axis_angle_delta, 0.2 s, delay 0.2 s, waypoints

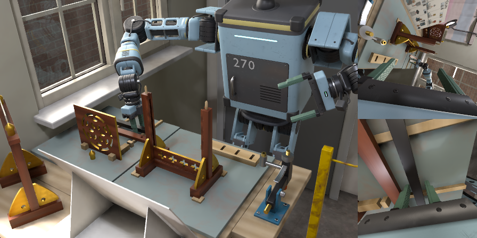R 388 -391 35, 0 14 -99, -100 -2 0, 37. L 392 234 314, 38 -83 -40, 16 -37 92, 110. Base. Camera 1386 527 824, -71 -50 -49, -56 83 -5

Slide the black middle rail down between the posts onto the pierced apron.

right position: 0.0 0.0 0.0; rotation: -0.83 -0.53 -0.15 0.8; gripper: 0.0
left position: 0.0 0.0 0.0; rotation: -0.48 -0.74 -0.47 0.4
base: 0.0 0.0 0.0
